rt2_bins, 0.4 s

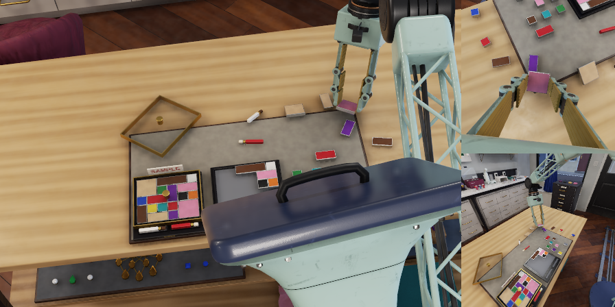R 908 -4 864, -38 18 -91, 53 85 -5, 51. Base. Camera -290 300 2301, 60 1 -80, -9 -99 -8

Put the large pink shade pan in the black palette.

0 77 178 138 105 113 82 187 128 128 128
